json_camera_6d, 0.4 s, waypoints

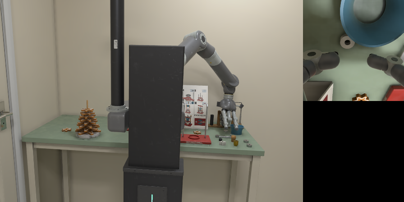R 458 160 1596, -10 99 7, 1 7 -100, 39, tips 0 -32 157, 30 125 157, 0 30 160, -30 125 157. Base. Camera 491, 2 -98 -19
{"arm": {"position": [0.458, 0.160, 1.596], "rotation": [0.995, 0.099, 0.019, 0.012, 0.068, -0.998], "gripper": 0.039, "thumb": [0.000, -0.032, 0.157], "index": [0.030, 0.125, 0.157], "middle": [0.000, 0.030, 0.160], "ring": [-0.030, 0.125, 0.157]}, "base": [0.000, 0.000, 0.000]}

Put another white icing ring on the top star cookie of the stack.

{"arm": {"position": [0.468, 0.174, 1.605], "rotation": [0.996, 0.092, 0.010, 0.003, 0.079, -0.997], "gripper": 0.040, "thumb": [0.000, -0.032, 0.157], "index": [0.030, 0.125, 0.157], "middle": [0.000, 0.030, 0.160], "ring": [-0.030, 0.125, 0.157]}, "base": [0.000, 0.000, 0.000]}
